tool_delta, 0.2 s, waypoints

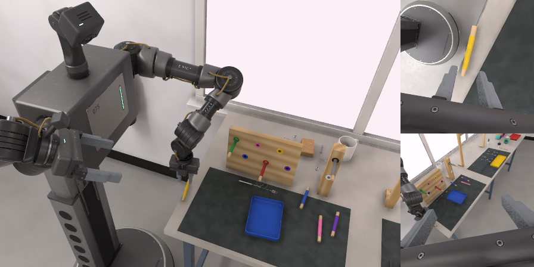R -193 570 540, 83 50 24, 34 -11 -94, 110. L -54 1114 947, 0 100 4, 98 1 -21, 34. Base. Camera 1204, 0 67 74, 100 -1 0

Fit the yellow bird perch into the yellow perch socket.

R500500500 L468499534499500500500 B500500500
